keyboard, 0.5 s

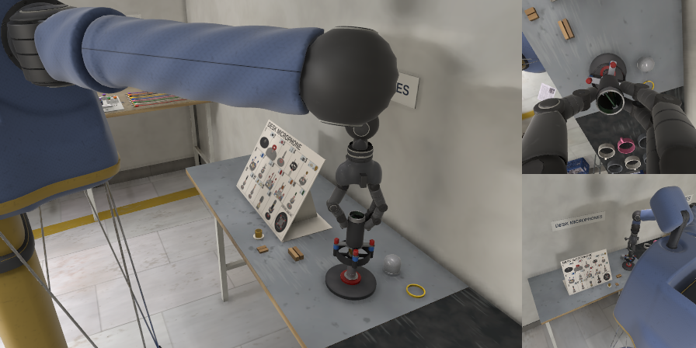R 229 590 891, 2 100 0, 100 -2 4, 35, tips 0 -30 177, 15 27 178, -15 29 178. Base. Camera 797, -1 45 89, 100 3 0

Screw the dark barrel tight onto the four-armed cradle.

> d1 s1 q18 z6 thumb 0 -15 4 index 0 12 2 middle 0 12 2
